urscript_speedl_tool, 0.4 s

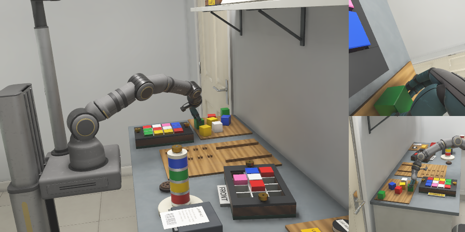R 84 531 1715, 33 94 8, -25 0 97, 36, tips 13 15 104, 18 64 106, 3 64 105. Base. Camera 1493, -2 28 96, 100 7 0

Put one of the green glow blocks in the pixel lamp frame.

speedl(in_tool([-0.007, 0.000, -0.015, 0.00, 0.00, 0.00]), a=5)
rq_move(188)
set_thumb([-0.002, 0.002, 0.000])
set_index([0.000, -0.003, -0.002])
set_middle([0.000, -0.008, -0.001])
set_base([0.000, 0.000, 0.000])
